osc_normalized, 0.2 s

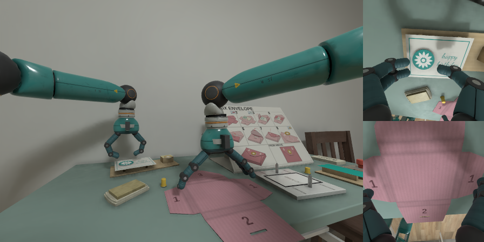R 535 -30 25, 1 -4 -100, 43 -90 4, 126, tips 0 -101 126, 12 102 129, -12 102 129. L 633 295 56, 0 0 -100, 60 -80 -1, 50, tips 0 34 131, 12 -33 131, -12 -33 131. Base. Head 9 0. Camera 185 14 190, 99 15 0, 15 -99 0

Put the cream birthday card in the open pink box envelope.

[-0.002, 0.007, -0.100, 0.000, 0.003, -0.011, -1.00, 0.000, 0.000, 0.000, 0.000, 0.000, 0.000, 0.000, 0.000, 0.000, 0.000, -0.003, -0.077, 0.000, 0.000, 0.000, 0.21, 0.000, 0.000, 0.000, 0.000, 0.000, 0.000, 0.000, 0.000, 0.000, 0.000, 0.000, 0.000, 0.000, 0.000]
